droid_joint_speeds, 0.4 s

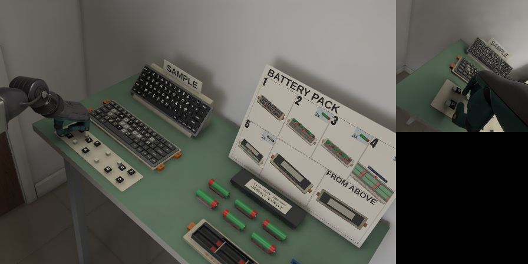R joints -15 82 56 -14 -48 25, 670 150 10, -2 1 -100, 100 -6 -2, 4, tips 17 31 104, 18 64 105, 6 36 87, -9 31 78, -19 32 70. Torso joints 649. Base. Camera 216 -596 811, 61 42 -67, 66 -75 12

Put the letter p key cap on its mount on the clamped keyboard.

[-0.02, -0.02, -0.017, -0.04, 0.03, 0.04, 0.95, 0.000, 0.000, 0.000, 0.000, 0.000, 0.000, 0.000, 0.000, 0.000, 0.000, 0.000, 0.000, 0.000, 0.000, 0.000, 0.000, 0.000, 0.000, 0.000]
